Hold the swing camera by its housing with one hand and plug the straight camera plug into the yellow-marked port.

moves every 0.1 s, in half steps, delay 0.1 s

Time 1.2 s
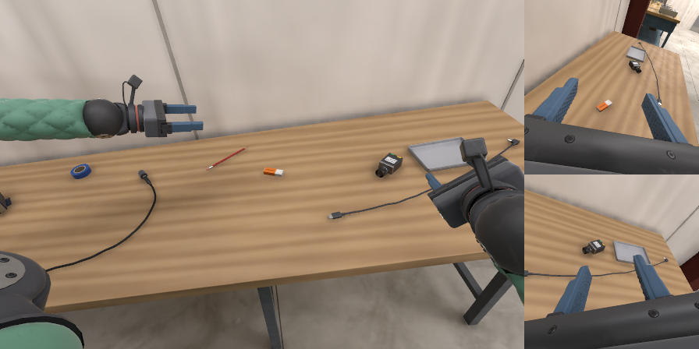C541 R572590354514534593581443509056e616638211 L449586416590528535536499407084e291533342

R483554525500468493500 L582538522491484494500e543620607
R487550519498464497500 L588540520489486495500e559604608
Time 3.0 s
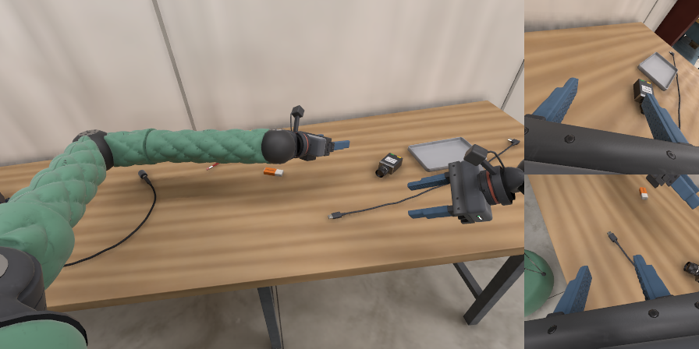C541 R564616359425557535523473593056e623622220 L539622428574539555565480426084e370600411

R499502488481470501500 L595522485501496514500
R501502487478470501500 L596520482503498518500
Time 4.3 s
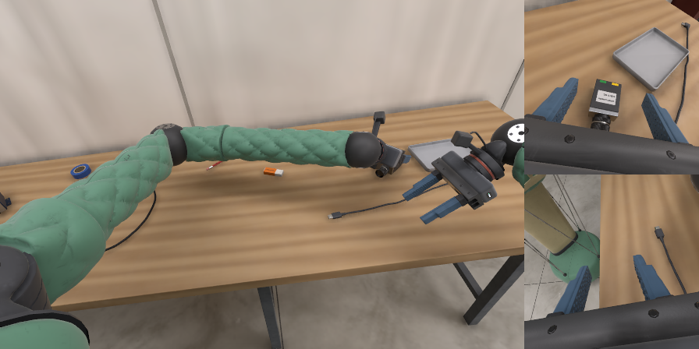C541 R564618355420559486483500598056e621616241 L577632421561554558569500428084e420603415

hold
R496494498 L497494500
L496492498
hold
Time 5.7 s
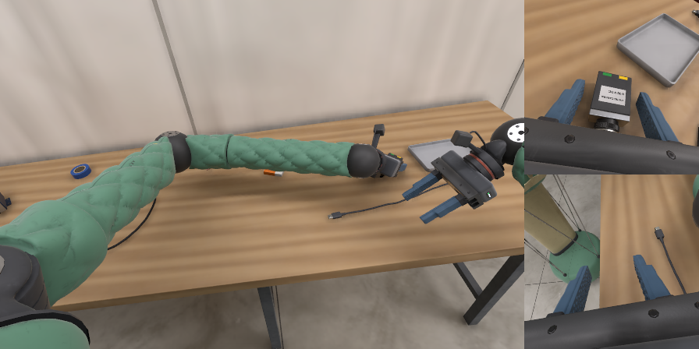C541 R564618355420559486483500598056e621616241 L580644425562554557568500427068e421608413

L499498498500500500460
hold
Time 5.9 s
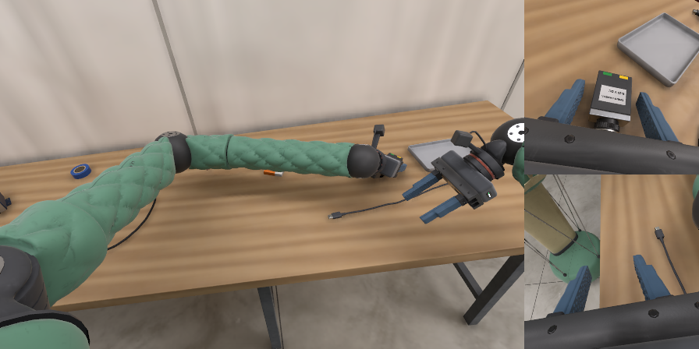C541 R564618355420559486483500598056e621616241 L580644425562554557568500427068e421608413

hold
hold
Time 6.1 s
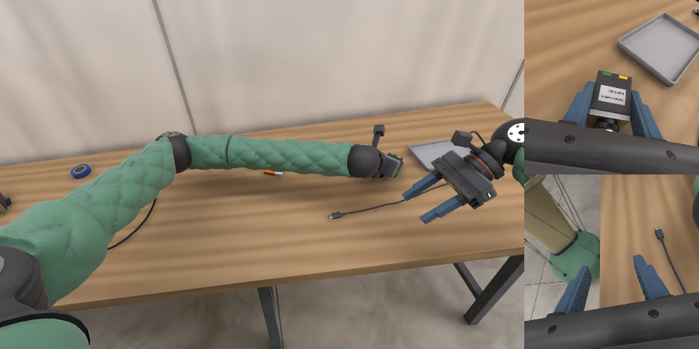C541 R564618355420559486483500598056e621616241 L580644425562554557568500427044e422608413

hold
L499492498
L496486498
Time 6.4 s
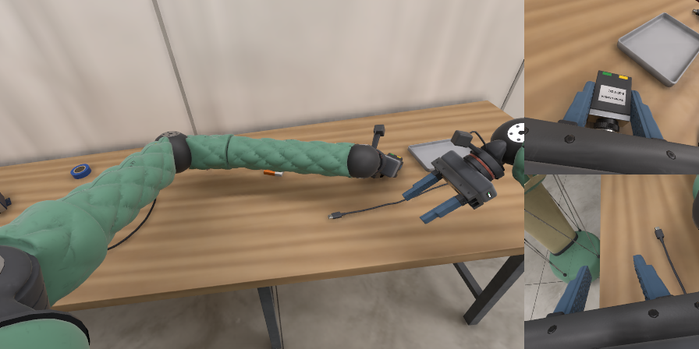C541 R564618355420559486483500598056e621616241 L580644425562554557568500427044e422608413

L489466495500504500500
L480448490500510500500
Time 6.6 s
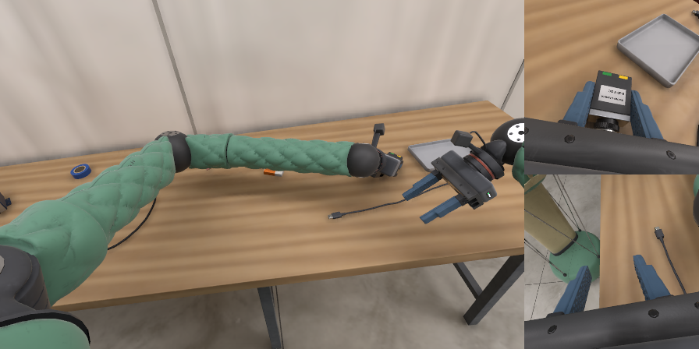C541 R564618355420559486483500598056e621616241 L579642425562554557568500426044e421608413

L461444481500520500500
R496498501 L443454472500530500500
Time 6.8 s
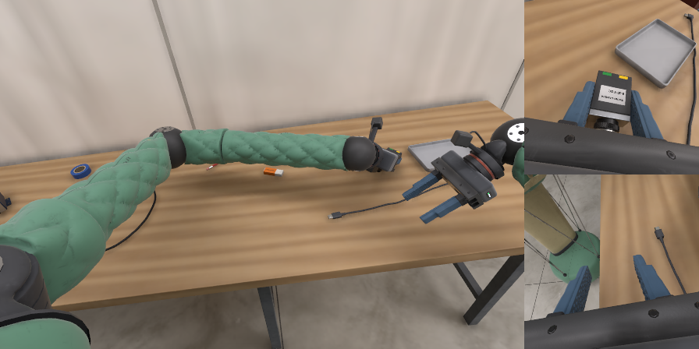C541 R564618355420559486483500598056e621616241 L577637423564554554564500423044e418605414

R477504516 L423468469500534500500
R456512532 L415478465500534500500
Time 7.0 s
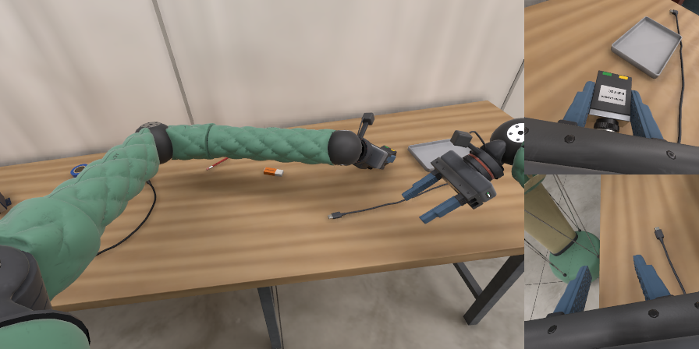C541 R563618356420559486483500598056e621616241 L570632420570554546555500416044e410601416

R438524547 L411492463500532500500
R426532558 L410498464500530500500
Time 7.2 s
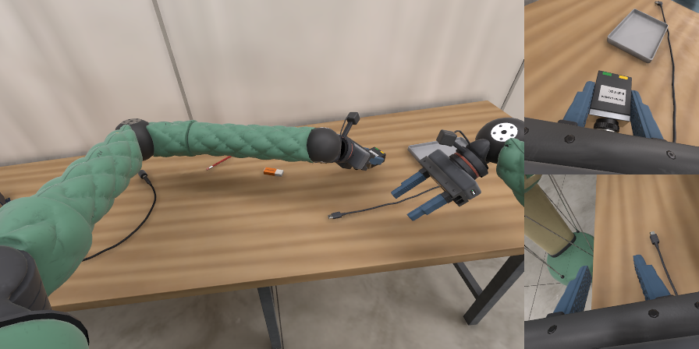C541 R558620360420559486483500598056e620617245 L561631417575554538545501411044e398597416

R419538562 L406502462498530501500
R422538559e460520571 L407502461498530501500
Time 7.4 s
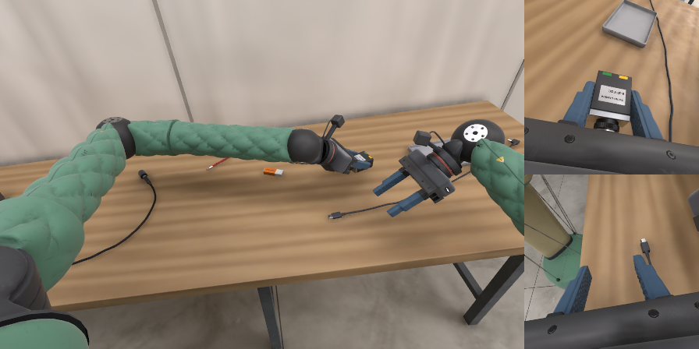C541 R550624367420559486482500598056e616619252 L551631413579554529535501406044e386595416

R435536550 L409502460500530500500
R449528539 L412502460500532500500
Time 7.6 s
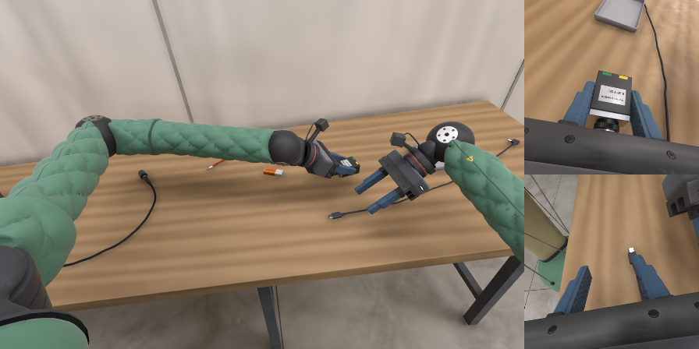C541 R541628373420559486482500598056e612621259 L541632409581554521525500403044e375591414

R464520526 L428500466500528500500
R479510512 L452498478500520500500
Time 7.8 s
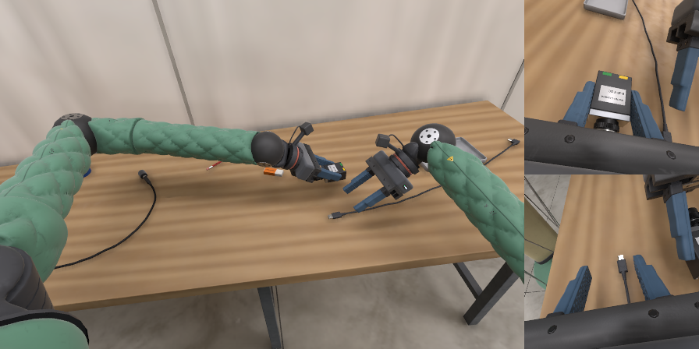C541 R536631378420559486482500598056e609623264 L532632405583554511513500401044e364587411

R494504505 L476498488
L494498495500504500500
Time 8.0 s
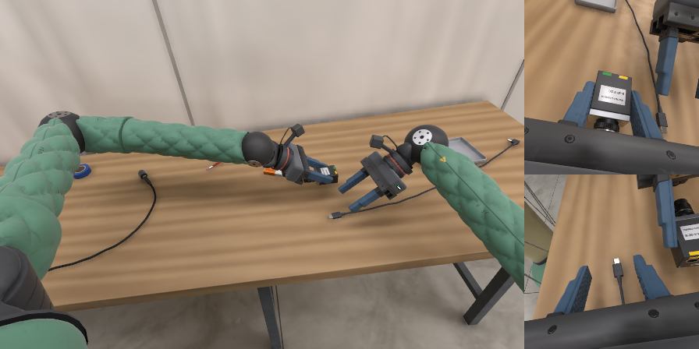C541 R535633379420559486482500598056e608624265 L528632404584554507507500400044e358584410

R500498497
hold
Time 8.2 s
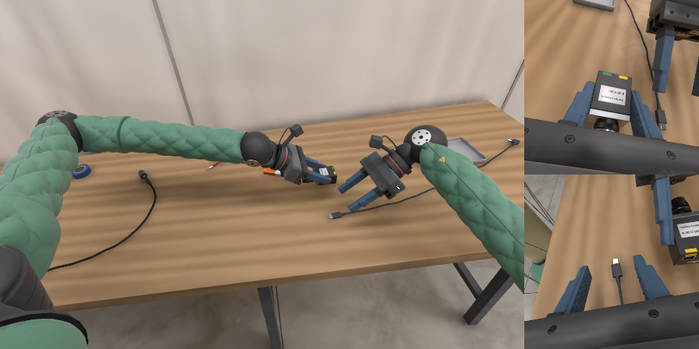C541 R535633379420559486483500598056e607624266 L528632403584554506506500400044e357583409

hold
R500496497 L498496497
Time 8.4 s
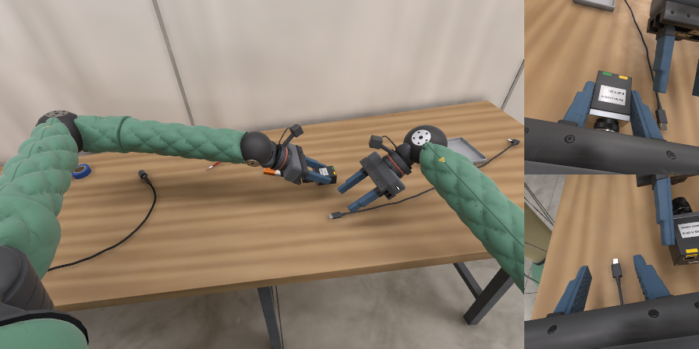C541 R535633379420559486482500598056e607624266 L527632404584554506507500400044e357583409

R502496496
R504496495 L500496497
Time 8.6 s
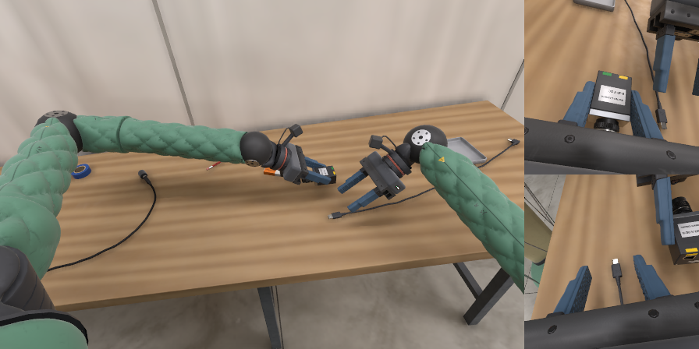C541 R535633379420559486483500598056e607624266 L527632404584554506507500400044e357583409

hold
hold
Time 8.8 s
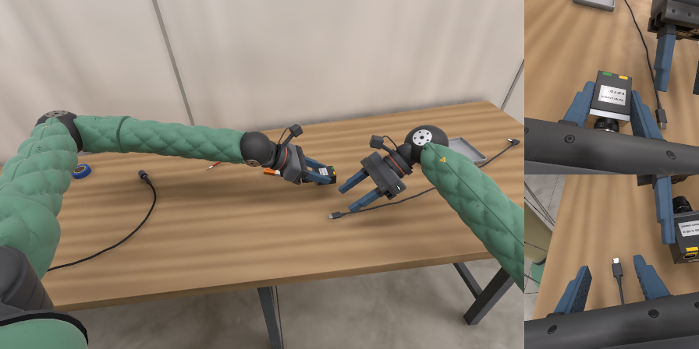C541 R535633379420559486483500598056e608624265 L527632403584554506506500400044e357583409

L500496497
hold
R493510497
R481540494
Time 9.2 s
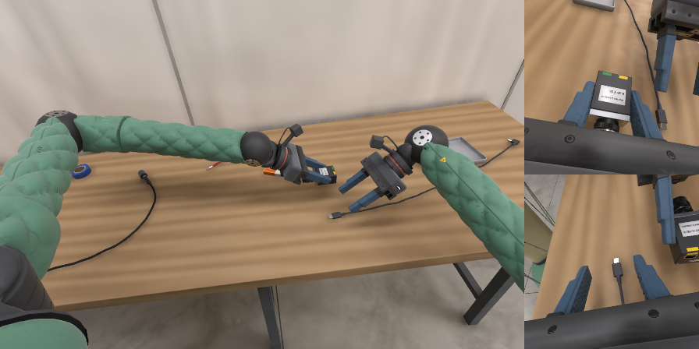C541 R535633379420559486483500598056e608624265 L528632404584554506506500400044e357583409

R473558493500500500484
R476550495
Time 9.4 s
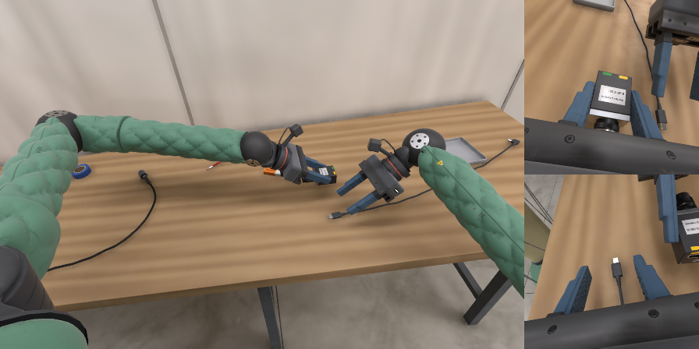C541 R533637379420559486483500598056e607626265 L527632404584554506506500400044e357583409

R485532496
R492516496
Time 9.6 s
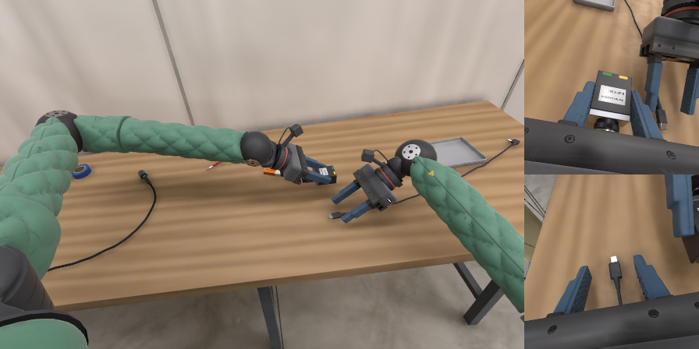C541 R531643378420559486483500598050e605629265 L528632404584554506507500400044e357583409

R498506497
hold
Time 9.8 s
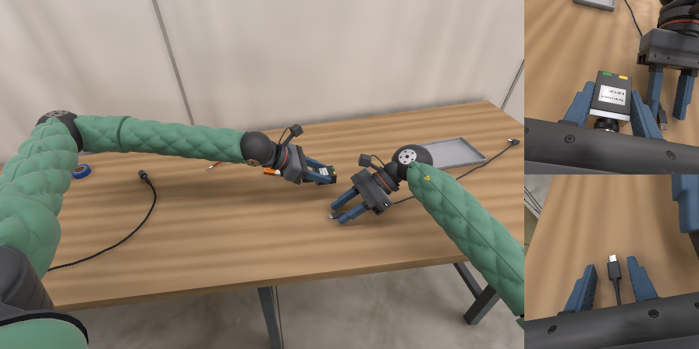C541 R530645378420559486483500598040e605630264 L528632404584554506506500400044e357583409

R500498497
R500498497500500500460
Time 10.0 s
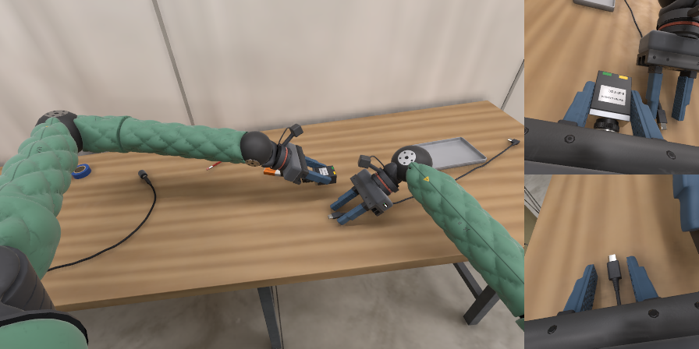C541 R530646378420559486483500598040e605630264 L527632404584554506507500400044e357583409

hold
hold
hold
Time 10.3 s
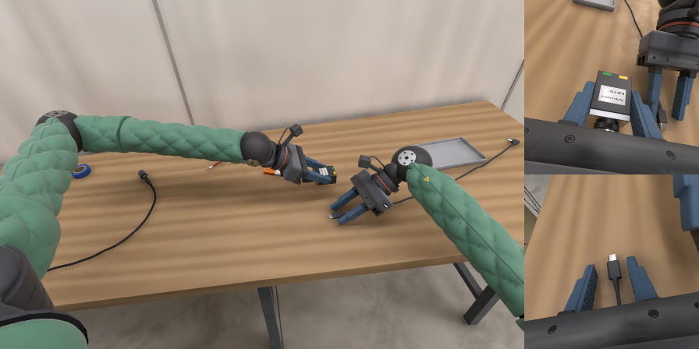C541 R530646378420559486483500598030e605630264 L527632404584554506507500400044e357583409

hold
R500496497
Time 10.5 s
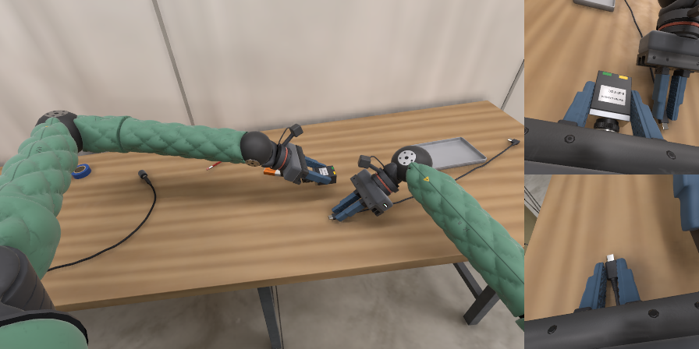C541 R530646378420559486483500598015e605630264 L527632404584554506507500400044e357583409

hold
R500492497
R500486500
R505466504
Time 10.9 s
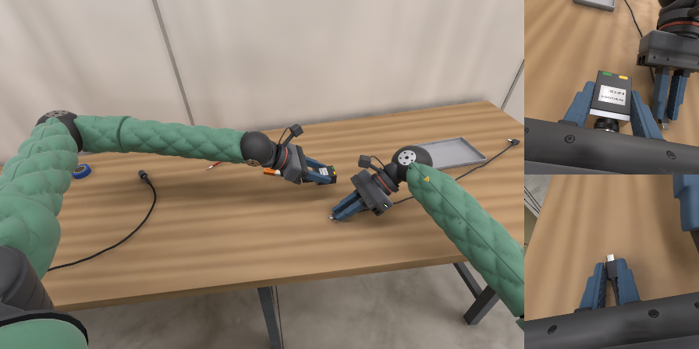C541 R530645378420559486483500598015e605630264 L528632404584554506507500400044e357583409

R514444512500502500500
R531434529500504500500
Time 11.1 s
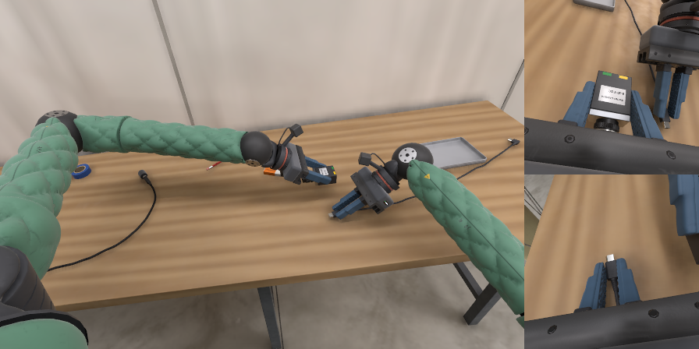C541 R530641379420559486483500599015e605627266 L528632404584554506507500400044e357583409

R546438546500506500500
R555452562500508500500
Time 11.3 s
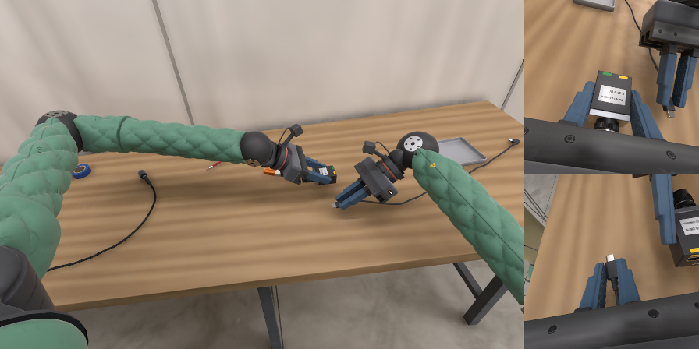C541 R533636382420559487484500599015e606625268 L527632404584554506507500400044e357583409

R553470570500510500500
R538488569502510499500
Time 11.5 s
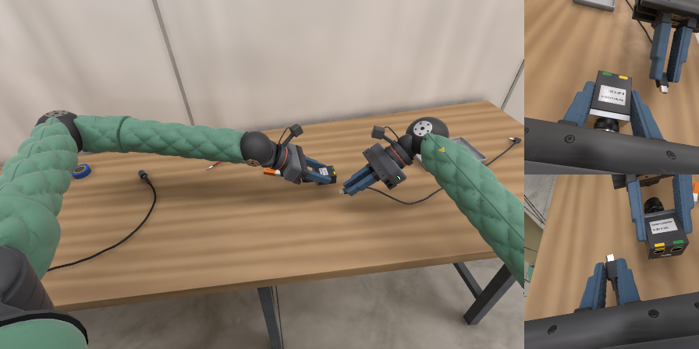C541 R540630390420559490488501599015e604619274 L528632404584554506507500400044e357583409

R517500557502510499500
R495504534
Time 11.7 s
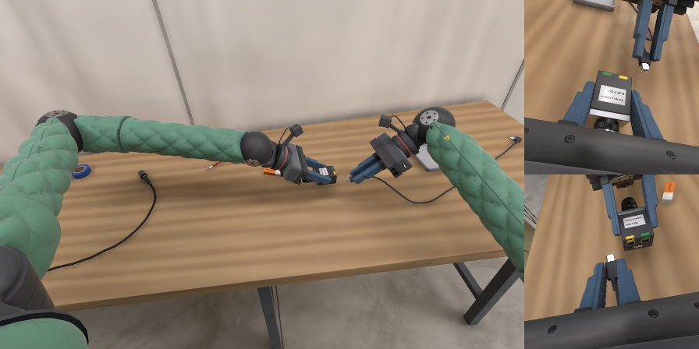C541 R544629396419559492490500600015e603618277 L528632404584554506507500400044e357583409

R484504512
R484502502
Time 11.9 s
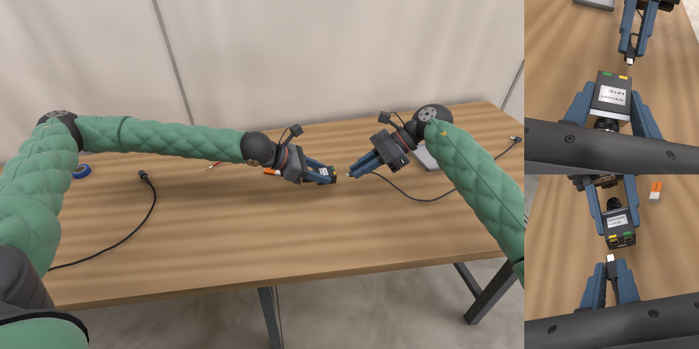C541 R543630401419559494493500600015e601618280 L528632404584554506506500400044e357583409

R493500497
hold
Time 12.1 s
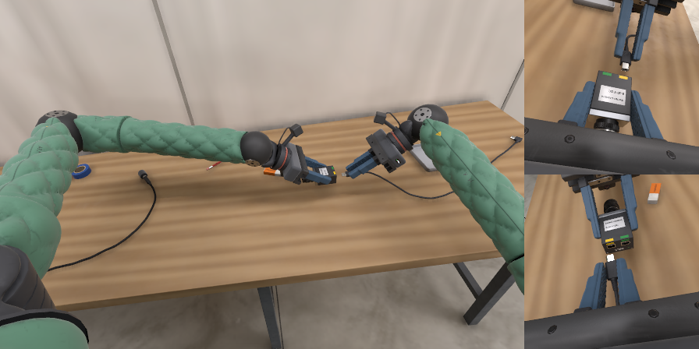C541 R542630401419559494493500600015e601618280 L527632404584554506507500400044e357583409

hold
hold
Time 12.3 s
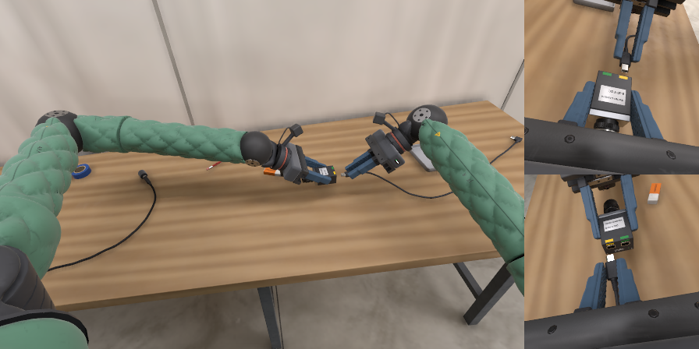C541 R542631401419559494493500600015e601618280 L527632404584554506507500400044e357583409

R489496498501502502500
R479496498501504502500
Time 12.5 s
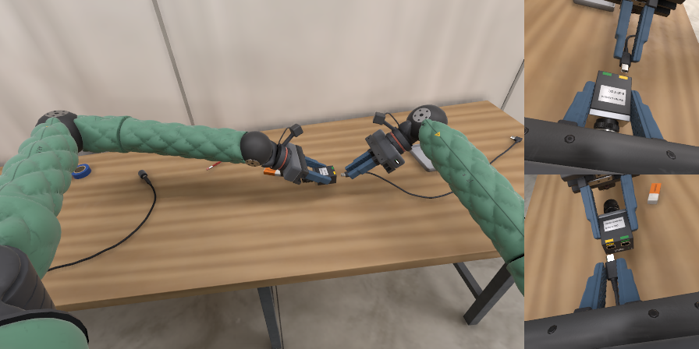C541 R541631401419559494493500600015e601618280 L527632404584554506507500400044e357583409

R479496498
R484496499
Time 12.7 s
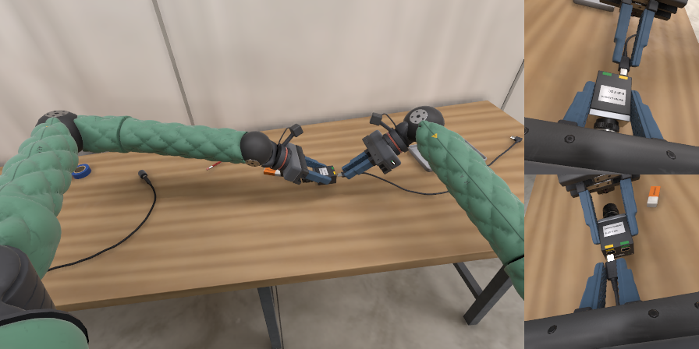C541 R539631401419558496495500600015e601619280 L527632404584554506507500400044e357583409

hold
hold
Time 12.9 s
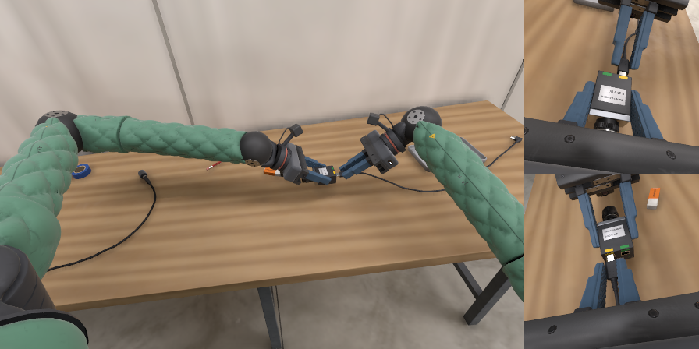C541 R538631402419559496495500600015e600619280 L527632404584554506507500400044e357583409

R498496497
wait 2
R496500498
R497502500
R494500499
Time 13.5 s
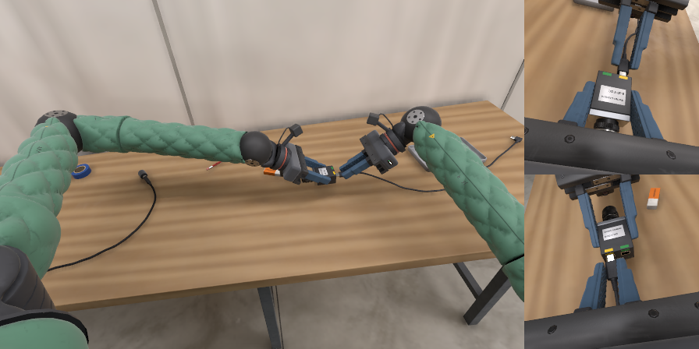C541 R538631402419559496495500600015e600620280 L527632404584554506507500400044e357583409

hold
R496498498
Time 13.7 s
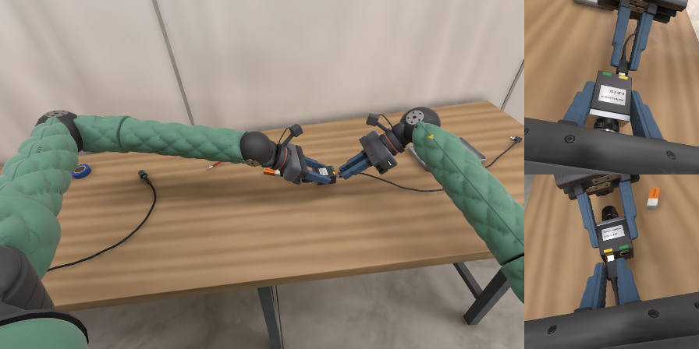C541 R537631402419558496495500600015e600620280 L527632404584555506507500400044e357583409

hold
hold
R489496495
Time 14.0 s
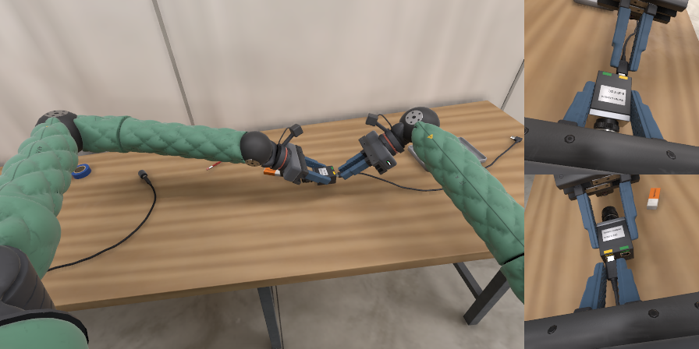C541 R537631402419558496494500600015e600620280 L527632404584555506507500400044e357583409

R481494494
R476494495
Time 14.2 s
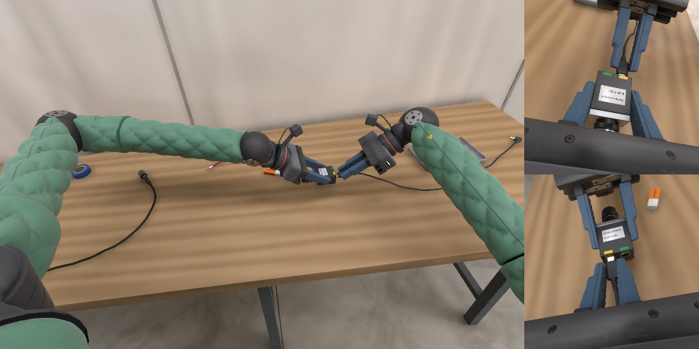C541 R536631402419559496495500600015e600620280 L527632404584555505506500400044e357583409

R475494496
R476496495
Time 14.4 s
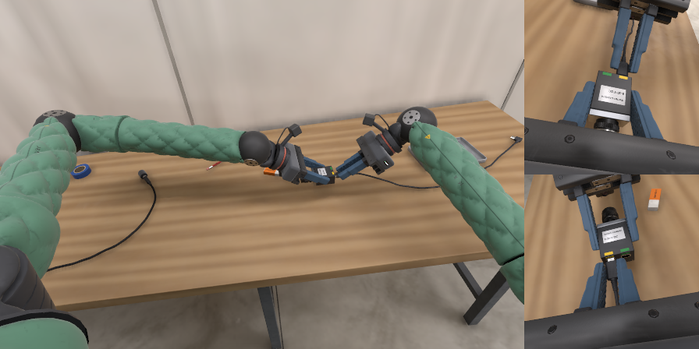C541 R535631401420559496495500600015e600620280 L526632403584555505506500400044e356582409

R480496497501500502500
hold
